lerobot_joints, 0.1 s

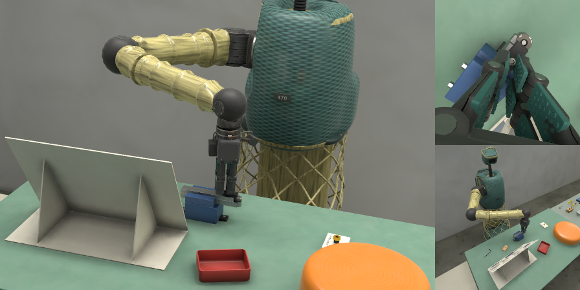R joints 98 27 84 92 97 88 -50, 780 -7 104, -1 -1 -100, 90 43 -1, 8. Torso joints 620. Camera 2304 463 902, -87 -28 -39, -33 94 4
{"j1.pos": 97.9, "j2.pos": 26.9, "j3.pos": 84.4, "j4.pos": 92.4, "j5.pos": 97.2, "j6.pos": 88.4, "j7.pos": -50.2, "grip.pos": 8, "t1.pos": 620.3}

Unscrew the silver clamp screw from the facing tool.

{"j1.pos": 97.1, "j2.pos": 26.2, "j3.pos": 85.5, "j4.pos": 91.4, "j5.pos": 96.6, "j6.pos": 88.9, "j7.pos": -75.4, "grip.pos": 0, "t1.pos": 621.9}
